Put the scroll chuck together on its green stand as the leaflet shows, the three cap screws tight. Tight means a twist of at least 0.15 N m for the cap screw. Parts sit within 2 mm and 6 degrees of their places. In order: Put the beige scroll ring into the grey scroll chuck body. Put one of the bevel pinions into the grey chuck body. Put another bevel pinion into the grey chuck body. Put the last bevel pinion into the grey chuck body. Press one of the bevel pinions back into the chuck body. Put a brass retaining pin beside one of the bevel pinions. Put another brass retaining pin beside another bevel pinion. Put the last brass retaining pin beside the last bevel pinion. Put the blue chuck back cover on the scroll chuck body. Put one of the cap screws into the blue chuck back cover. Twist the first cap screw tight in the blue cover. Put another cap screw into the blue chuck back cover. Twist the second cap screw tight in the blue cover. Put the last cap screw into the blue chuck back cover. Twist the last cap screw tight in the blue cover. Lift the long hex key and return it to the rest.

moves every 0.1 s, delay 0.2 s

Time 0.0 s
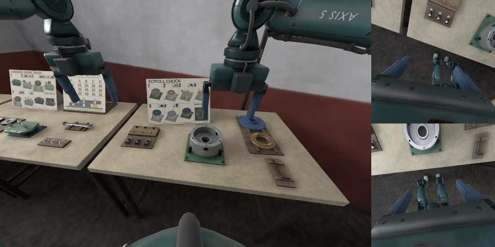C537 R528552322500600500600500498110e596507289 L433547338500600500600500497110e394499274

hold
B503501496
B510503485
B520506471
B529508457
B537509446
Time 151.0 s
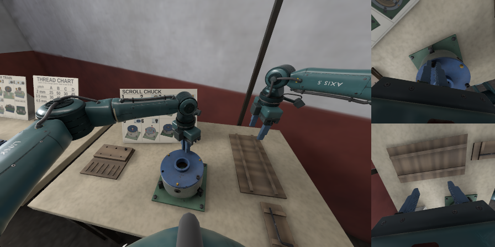C537 R571587347500600500494500400071e612523284 L501605340500600500559500419011e431546312

L500500501500555500500
L500500501500555500500
L500499501500556499500
L500499501500556499500e499497500
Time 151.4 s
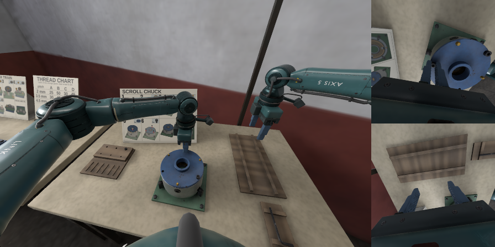C537 R571587347500600500494500400071e612523284 L501605340500600499479499402011e432546313

L500499501501556499500
L500499501501555500500
L500499501501555500500
L500499501500555500500e500497500
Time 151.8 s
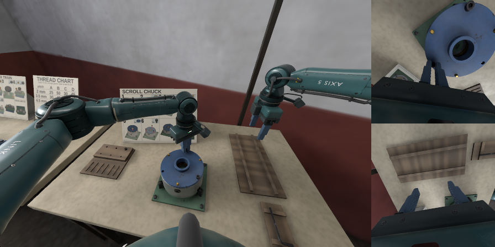C537 R571587347500600500494500400071e612523284 L501605340500600499408500461011e432546312

L500499501500556499500
L500499501500556499500
L500499501501555499500
L500499501501551500510e500499500
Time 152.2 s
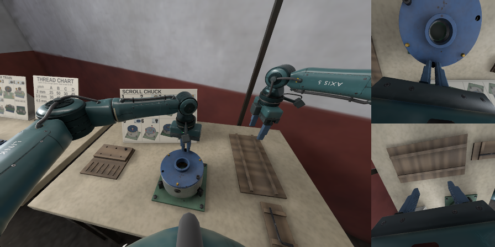C537 R571587347500600500494500400071e612523284 L501605340500600499406500533011e432546312

L500499501500532500509
L500499500500511500500
L500501499500502500500
hold
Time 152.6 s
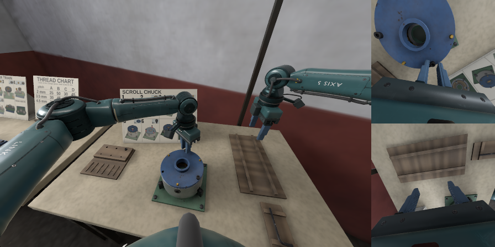C537 R571588347500600500494500400071e612523284 L501605340500600500441500580020e432547312

hold
L500500500500477500500
L500500500500453500500e499498500
L500501500500446500500
L500500500500445500500
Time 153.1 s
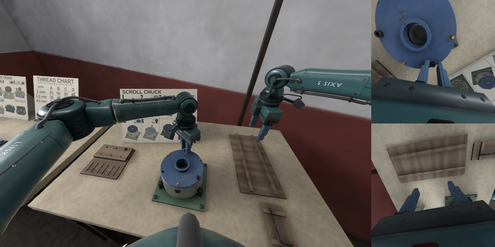C537 R571588347500600500494500400071e612523284 L501605340500600500424500564020e432546312

L500500500500445500500
L500500500500445500500e500499500
L500500500500445500500
L500500500500445500500
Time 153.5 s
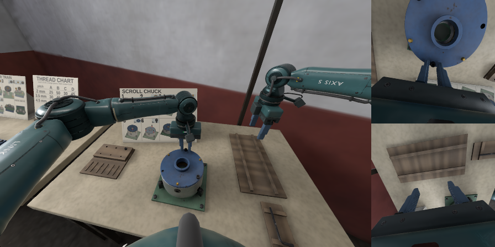C537 R571587347500600500494500400071e612523284 L501604340500600500400500497020e431546312

Re500500499 L500501500500445500500e501499500
L500500500500445500500
L500500500500445500500
L500500500499445500500e500499500
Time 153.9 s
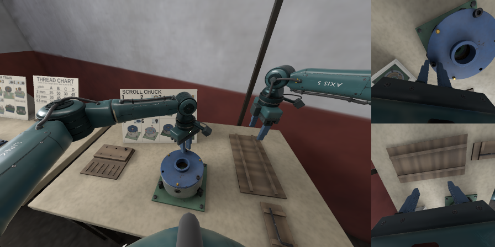C537 R571587347500600500494500400071e612522284 L501605340500600500444500417020e431546312

L500500500499446500500
L501500500500445500500
L500500500500445500500e502499501
L500500500500445500500
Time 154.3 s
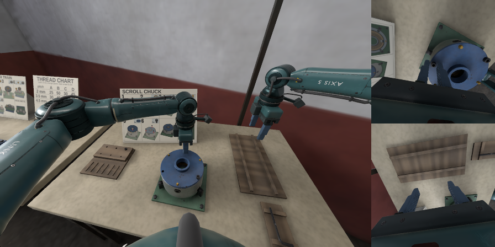C537 R571587347500600500494500400071e612522284 L501605340500600500523500403020e431546312

L500499500500445500500
L500500500499446500500
L500500500500445500500e500498500
L500500500500445500500
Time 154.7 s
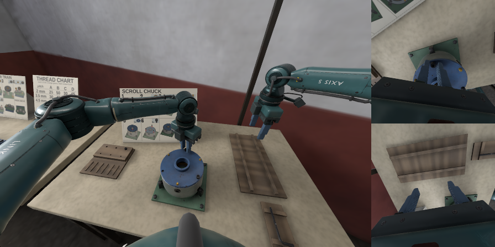C537 R571587347500600500494500400071e612522284 L501604340500600500582500443020e431546312

L500500500500445500500
L500501500500445500500e500501500
L500500500500445500500
L500500500500445500500e500498500
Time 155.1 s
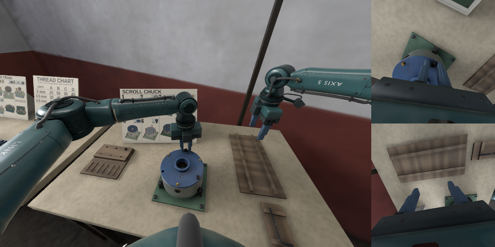C537 R571587347500600500494500400071e612522284 L501605340500600500594500533020e431547312

Re501504500 L500500500500445500500
L500500500500449500480
L500500500500469500500
L500500500500489500500
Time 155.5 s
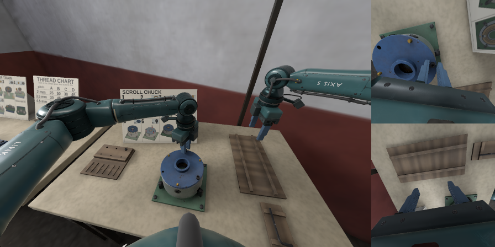C537 R571588347500600500494500400071e612523284 L501605340500600500540500592019e432547312

hold
hold
hold
L500500501500524500500e500497500
